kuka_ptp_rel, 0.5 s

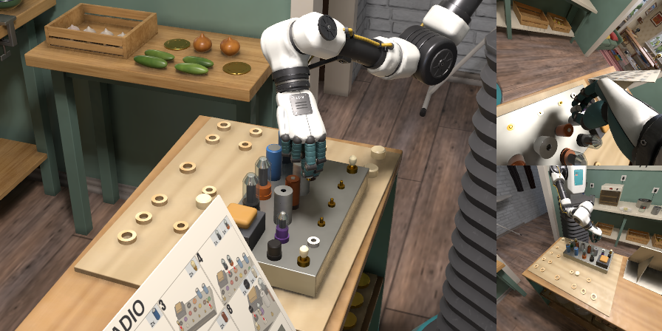R joints 37 1 81 36 -100 -57, 555 -142 166, -1 0 -100, 37 93 0, 6, tips 14 35 124, 25 57 126, 6 55 125, -10 43 56, -22 42 51. Torso joints 458. Base. Camera 1287 719 882, -48 -69 -53, -82 57 0

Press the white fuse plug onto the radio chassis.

PTP_REL {A1 7.23, A2 -6.38, A3 -20.30, A4 -5.57, A5 11.60, A6 -5.73}
GRIP(0.0)
SET_thumb({thumb_x 1.2, thumb_y 0.3, thumb_z -0.3})
SET_index({index_x 0.0, index_y -0.8, index_z -0.9})
